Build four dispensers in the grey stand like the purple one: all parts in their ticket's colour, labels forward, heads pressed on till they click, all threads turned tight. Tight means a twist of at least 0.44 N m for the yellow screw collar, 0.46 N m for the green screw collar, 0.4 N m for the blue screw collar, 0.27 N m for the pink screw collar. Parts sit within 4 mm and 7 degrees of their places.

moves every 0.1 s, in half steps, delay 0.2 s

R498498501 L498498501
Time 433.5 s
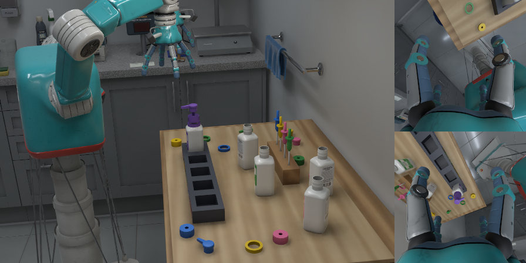C522 R473593600499600500465499594126t500427623i572500623m500572623r428500623e424555549 L471596686500600500536501407126t500573623i573500623m500427623r427500623e418556733

hold
Re501496497 Le501496502
R499498498e502492495 L499498498e501492504
R499500498e502488493 Le502486506
Re502484493 Le503484508
Re504480492 L498500501e503480509
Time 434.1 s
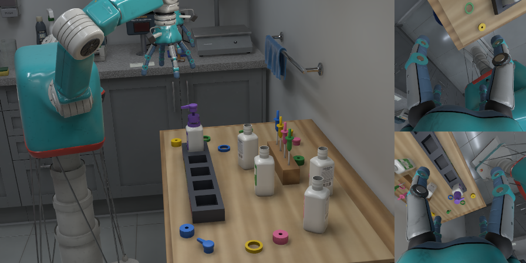C522 R473593600499600500465499594126t500427623i572500623m500572623r428500623e424553548 L471596686500600500536501407126t500573623i573500623m500427623r427500623e418554733

Re503476490 Le504476511
Re503472490 Le506474511
Re505470492 Le505474509
Re505470492 Le505472509
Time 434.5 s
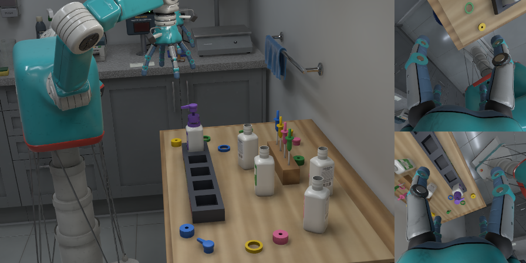C522 R473593600499600500465499594126t500427623i572500623m500572623r428500623e425548546 L471596686500600501536501407126t500573623i573500623m500427623r427500623e419549735

R500498500e505470492 Le507472508
Re506468494 Le506472506
Re506468494 L499498498e506474506
R499498498e506466494 Le506474506
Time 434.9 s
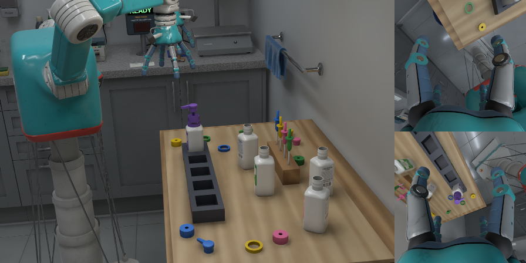C522 R473593600499600500465499594126t500427623i572500623m500572623r428500623e426541545 L471596686500600500536501407126t500573623i573500623m500427623r427500623e420543737

Re505466496 Le506474506
R500498500e506468498 Le506476504
Re506472498 L498496501e505480502
Re504478499 Le505482502
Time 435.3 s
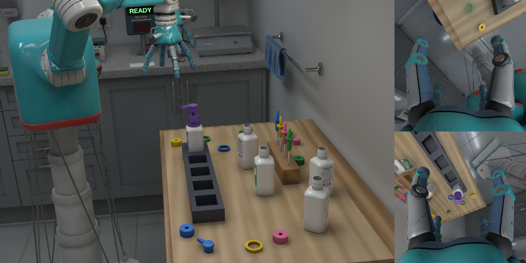C522 R473593599499600500465499594126t500427623i572500623m500572623r428500623e427534544 L471596686500600500536501407126t500573623i573500623m500427623r427500623e421537738

Re504482499 Le503486503
R499496498
Re502490499 Le503494501
hold
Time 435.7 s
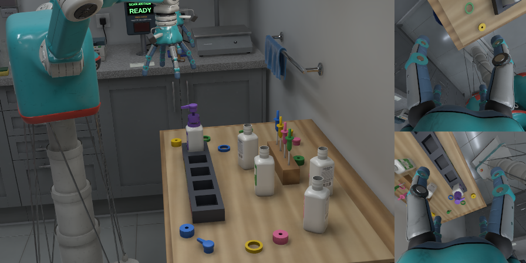C522 R473593600499600500465499594126t500427623i572500623m500572623r428500623e428530544 L471596686500600500536500407126t500573623i573500623m500427623r427500623e422534738

R498496501
hold
hold
hold
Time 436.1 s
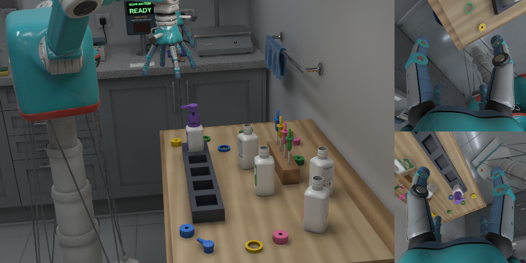C522 R473593600499600500465499594126t500427623i572500623m500572623r428500623e428529544 L471596686500600501536501407126t500573623i573500623m500427623r427500623e422534739

R499496498
R502494493501502497500
R510494486503504497500
R517496477505506496500 L499496498
R523496468505508496500
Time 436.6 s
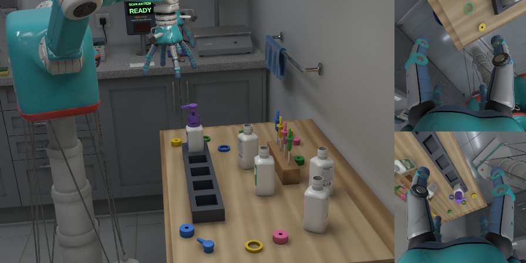C522 R474593598500600501466499594126t500427623i572500623m500572623r428500623e428531542 L471596686500600500536501407126t500573623i573500623m500427623r427500623e422534739

R529500462507508495500e501544468
R532506461507510495500
R536512464508508497500
R538520469508506499500e526576473
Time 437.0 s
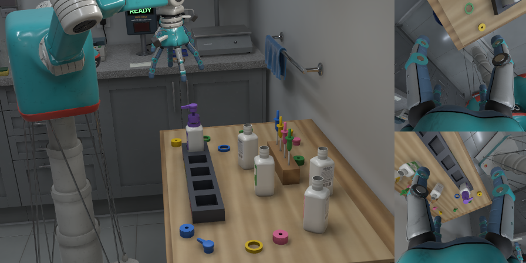C522 R480593591503600506472495596126t500427623i572500623m500572623r428500623e428540535 L471596686500600500536500407126t500573623i573500623m500427623r427500623e422534738

R541530479506504500500e537584480
R542536491503502501500e548584491
R542536510501498502500e558574507
R540540524499494504500e562568518
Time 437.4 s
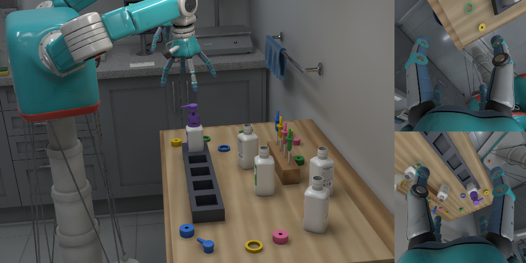C522 R490601587503599511474490596126t500427623i572500623m500572623r428500623e436557531 L471596686500600500536501407126t500573623i573500623m500427623r427500623e422534738

R538536533497490503500e563560528
R534530541492490503500e562548535
R529524545492490501500e561532544
R523518547491488499500e551526541
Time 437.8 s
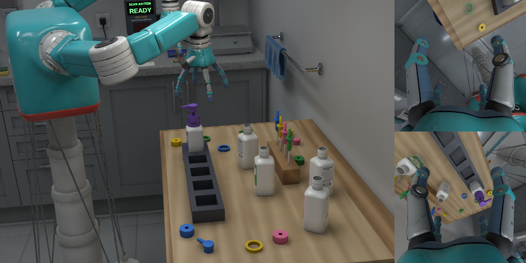C522 R498609595500600507468493594126t500427623i572500623m500572623r428500623e450570537 L471596686500600501536501407126t500573623i573500623m500427623r427500623e422534738

R519512542491488499500e544520539
R513506531491492499500e533508533
R508502523493494498500
R502500512
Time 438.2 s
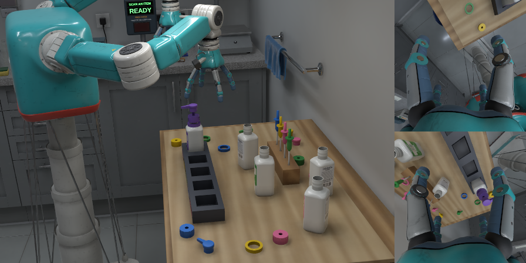C522 R503611603500600501460499592126t500427623i572500623m500572623r428500623e460574545 L471596686500600500536501407126t500573623i573500623m500427623r427500623e422534738

R499498504
hold
hold
hold
hold
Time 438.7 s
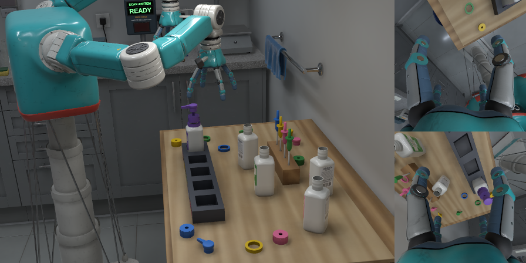C522 R503612604500600500460500591126t500427623i572500623m500572623r428500623e461574547 L471596686500600500536501407126t500573623i573500623m500427623r427500623e422534738

R497496499
R497494497
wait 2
R507506502t500502500i499500500m500499500r501500500
R520518503t500510500i490500500m500490500r510500500
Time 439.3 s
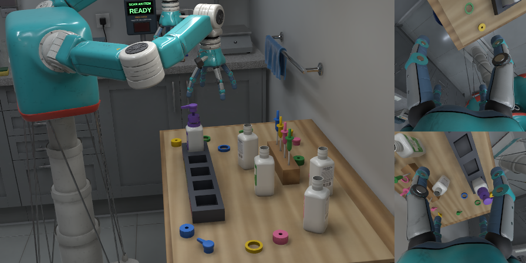C522 R503611604500600500460500591126t500427623i572500623m500572623r428500623e461574547 L471596686500600500536501407126t500573623i573500623m500427623r427500623e422534738

R543538508t500512500i488500500m500488500r512500500
R563554509t500511500i489500500m500489500r511500500
R574564511500500500500t500508499i490500499m500490499r510500499
R576566511t500506500i489500500m500489500r511500500
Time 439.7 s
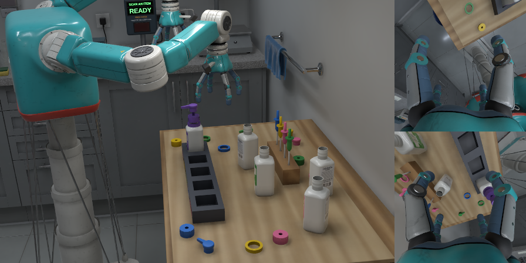C522 R512619606500600500460500591109t500439623i561500624m500561624r439500624e465579552 L471596686500600500536501407126t500573623i573500623m500427623r427500623e422534738

R565558510500500500500t500505500i489500500m500489500r511500500
R554548508t500505500i488500500m500488500r512500500
R536532506t500506500i489500500m500489500r511500500
R522518503t500507500i489500500m500489500r511500500
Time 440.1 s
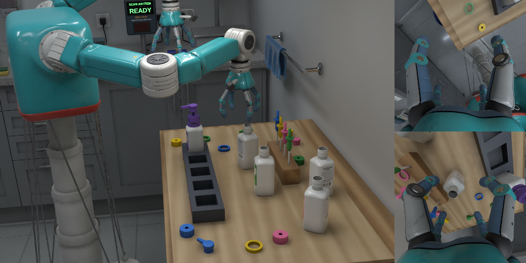C522 R526632608499600500459500591089t500446623i549500623m500549623r451500623e471585562 L471596686500600500536501407126t500573623i573500623m500427623r427500623e422534738

R508506499t500508500i488500500m500488500r512500500
Rt500509500i488500500m500488500r512500500
Rt500509500i495500500m500495500r505500500
Rt500512500i494500500m500494500r506500500
